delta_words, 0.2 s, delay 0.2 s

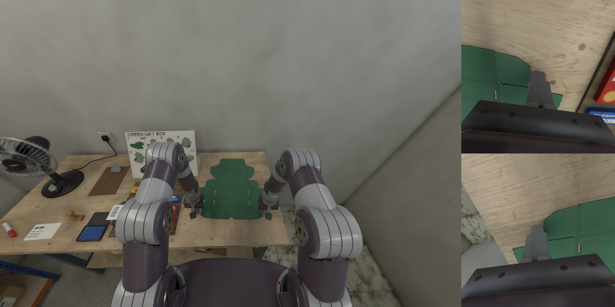R 184 788 380, 0 100 -1, -100 0 3, 0. L -177 790 389, 0 100 0, -100 0 3, 0. Base. Camera 815, 0 69 73, 100 0 0

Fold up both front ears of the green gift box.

R right 1 down 16 tipaway 0 open 1 L left 1 down 16 away 2 tipaway 0 open 1 B500500500
